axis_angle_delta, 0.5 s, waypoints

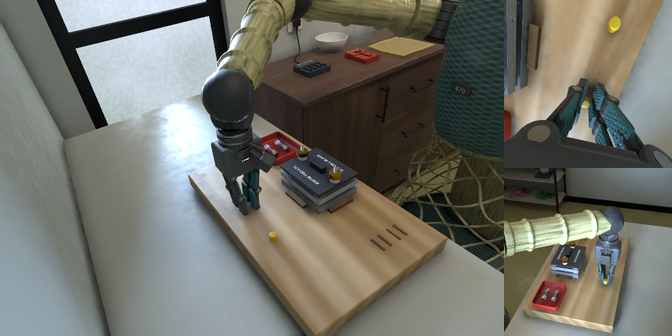R 868 104 56, 0 0 -100, 98 19 0, 14. Camera 982 591 504, -22 -77 -60, -93 35 -11

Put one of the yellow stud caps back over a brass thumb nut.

position: -2.1 -0.1 9.2; gripper: 0.0
